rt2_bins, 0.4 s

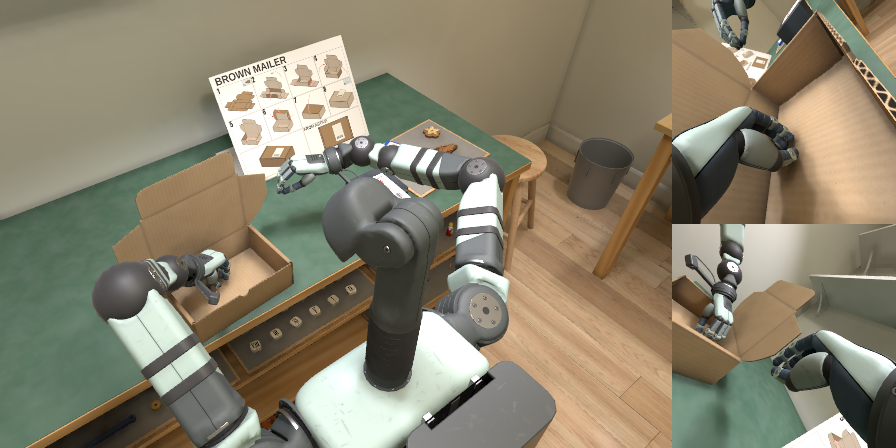R 599 -178 940, 26 59 -76, 30 70 65, 0, tips 13 38 102, 18 51 106, 3 41 104, -11 42 102. L 549 34 816, 9 -15 -98, -50 85 -17, 9, tips 11 -31 103, 18 -53 105, 4 -53 105, -11 -54 103. Base. Camera -223 311 1753, 57 -44 -70, -61 -80 1

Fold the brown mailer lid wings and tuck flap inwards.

0 160 160 127 128 128 153 255 128 131 128 128 123 128 128 128 128 128 128 128 128 128 128 128 128 128 171 129 132 128 128 128 128 128 128 128 128 128 128 128 128 128
